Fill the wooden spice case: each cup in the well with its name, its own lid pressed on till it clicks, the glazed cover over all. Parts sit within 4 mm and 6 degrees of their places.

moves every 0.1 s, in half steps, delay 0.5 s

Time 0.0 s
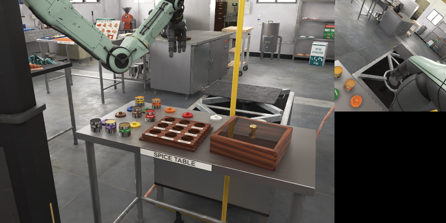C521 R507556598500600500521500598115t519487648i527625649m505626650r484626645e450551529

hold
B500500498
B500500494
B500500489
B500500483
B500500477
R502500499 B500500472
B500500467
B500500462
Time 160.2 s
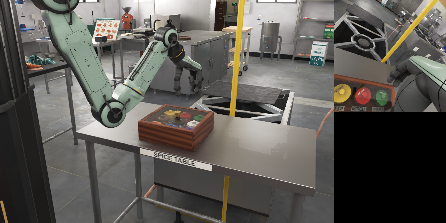C521 R520588549500600500578500562070t520512649i530600650m508601649r487549580e448589489

hold
hold
hold
hold
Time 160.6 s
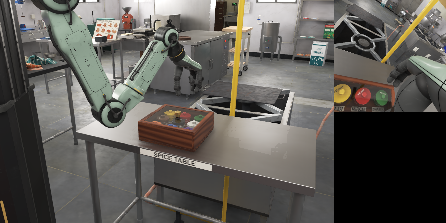C521 R520588549500600500578500562070t520512649i530600650m508601649r487549580e448589489

hold
hold
hold
hold
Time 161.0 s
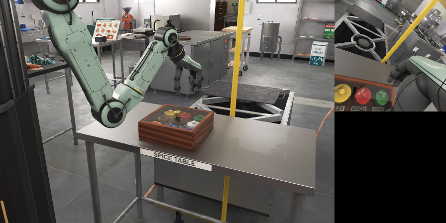C521 R520588549500600500578500562070t520512649i530600650m508601649r487549580e448589489

done
